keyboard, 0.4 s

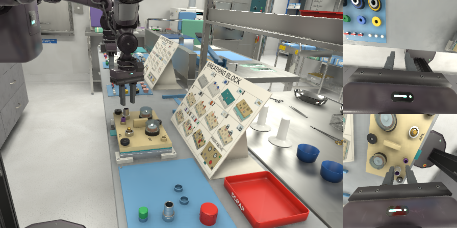R -140 333 857, 0 100 0, -75 0 -66, 30. L -272 300 1198, 0 100 0, 28 0 -96, 27. Base. Camera 1321, 2 40 92, 100 -6 0

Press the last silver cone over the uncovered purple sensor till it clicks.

R> d39 f12 s98 q13 z6 L> d1 s1
